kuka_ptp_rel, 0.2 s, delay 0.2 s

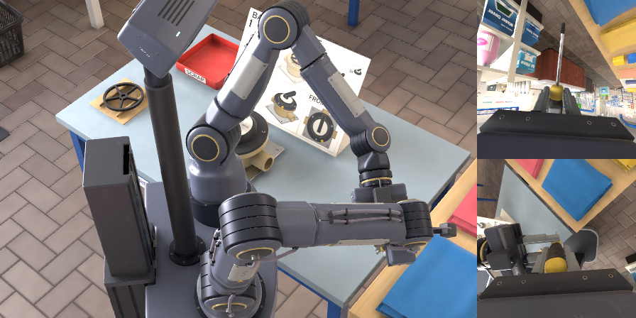R joints 3 8 6 106 7 66 -1, 396 -162 321, 1 46 -89, 0 -89 -46, 29. L joints -22 34 7 108 63 35 64, 398 -146 297, 0 -86 -50, 100 -1 1, 28. Torso joints 566. Base. Camera 67 -1025 1540, 3 68 -73, 99 -10 -5

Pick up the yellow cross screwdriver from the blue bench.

R: GRIP(0.0)
L: GRIP(56.4)
